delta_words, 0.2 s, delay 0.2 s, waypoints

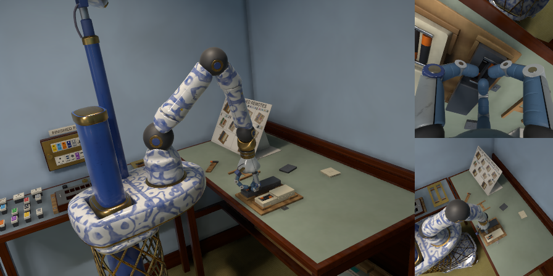R 88 723 1317, -1 100 0, -45 0 89, 16, tips 0 -17 132, 14 8 131, -13 7 131. Base. Camera 760, -4 34 94, 99 13 0

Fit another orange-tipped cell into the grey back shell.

R up 18 near 1 tipaway 0 open 5t500500500i502501502m497503503 B500500500
